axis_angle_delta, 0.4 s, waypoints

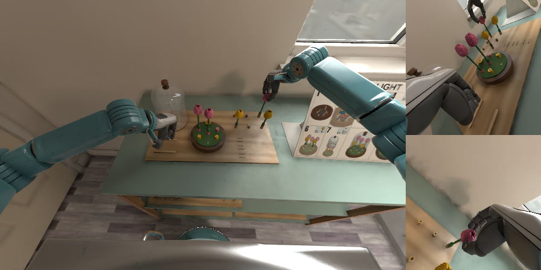R 659 -263 144, 0 0 -100, 100 0 0, 32, tips 15 23 124, 24 70 126, 6 71 125. L 466 127 96, 0 0 -100, -88 47 0, 0, tips 21 -44 80, 18 -47 124, 6 -43 74. Base. Camera 143 2 549, 59 1 -80, 2 -100 0

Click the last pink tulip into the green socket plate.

right position: 0.0 0.0 0.0; rotation: 0.31 -0.67 -0.67 0.3; gripper: 2.2; thumb: 0.0 0.4 0.0; index: 0.0 -0.7 0.0; middle: 0.0 -0.6 0.0
left position: 0.0 -0.1 0.0; thumb: 0.0 -0.1 0.0; index: 0.0 -0.1 0.0; middle: 0.1 0.0 0.1
base: 0.0 0.1 0.0
